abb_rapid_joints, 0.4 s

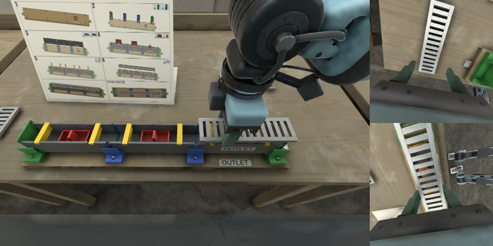R joints 134 30 -88 122 -77 91 3, 385 -84 130, 0 -1 -100, -100 0 0, 55. L joints 117 92 -82 106 91 -94 13, 394 545 74, -1 0 -100, 0 -100 0, 77. Torso joints 349. Base. Head 0 56. Camera 205 0 417, 56 0 -83, 0 -100 0
T_ROB_R: MoveAbsJ [133.8,29.9,-88.5,122.4,-76.8,91.0,2.8], vmax, fine, tool0;
T_ROB_R: g_MoveTo 55.2;
T_ROB_L: MoveAbsJ [116.6,92.4,-81.8,105.6,91.3,-93.9,13.0], vmax, fine, tool0;
T_ROB_L: g_MoveTo 77.3;
Set_torso [348.7];
Set_base [0.0,0.0,0.0];
Set_head [0.0,56.1];

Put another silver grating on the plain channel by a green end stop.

T_ROB_R: MoveAbsJ [133.7,29.8,-88.5,122.3,-76.8,91.0,2.9], vmax, fine, tool0;
T_ROB_R: g_MoveTo 45.3;
T_ROB_L: MoveAbsJ [115.5,92.8,-82.4,104.7,90.4,-92.3,11.6], vmax, fine, tool0;
T_ROB_L: g_MoveTo 80.3;
Set_head [-0.1,56.0];
